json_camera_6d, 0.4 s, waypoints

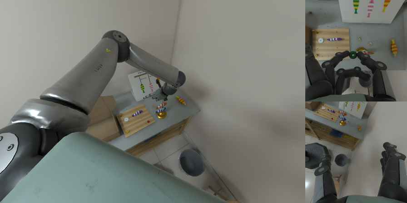R 568 149 311, -34 -13 93, 66 -74 14, 126, tips 0 -75 145, 23 74 147, 0 74 147, -23 74 147. L 42 -37 766, -22 15 96, 91 -32 26, 17, tips 0 11 145, 23 -104 128, 0 -24 147, -23 22 98. Base. Head 23 52. Camera 887, 0 -62 -78
{"right": {"position": [0.568, 0.149, 0.311], "rotation": [-0.671, -0.662, -0.334, 0.661, -0.738, 0.136], "gripper": 0.126, "thumb": [0.000, -0.075, 0.145], "index": [0.023, 0.074, 0.147], "middle": [0.000, 0.074, 0.147], "ring": [-0.023, 0.074, 0.147]}, "left": {"position": [0.042, -0.037, 0.766], "rotation": [-0.352, -0.933, 0.067, 0.910, -0.325, 0.259], "gripper": 0.017, "thumb": [0.000, 0.011, 0.145], "index": [0.023, -0.104, 0.128], "middle": [0.000, -0.024, 0.147], "ring": [-0.023, 0.022, 0.098]}, "base": [0.000, 0.000, 0.000], "head": [0.399, 0.901]}

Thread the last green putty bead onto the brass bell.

{"right": {"position": [0.569, 0.150, 0.311], "rotation": [-0.671, -0.662, -0.334, 0.661, -0.738, 0.135], "gripper": 0.126, "thumb": [0.000, -0.075, 0.145], "index": [0.023, 0.074, 0.147], "middle": [0.000, 0.074, 0.147], "ring": [-0.023, 0.074, 0.147]}, "left": {"position": [0.079, -0.032, 0.763], "rotation": [-0.197, -0.980, 0.035, 0.968, -0.188, 0.165], "gripper": 0.002, "thumb": [0.000, 0.008, 0.143], "index": [0.023, -0.104, 0.128], "middle": [0.000, -0.020, 0.146], "ring": [-0.023, 0.022, 0.098]}, "base": [0.000, 0.000, 0.000], "head": [0.399, 0.900]}
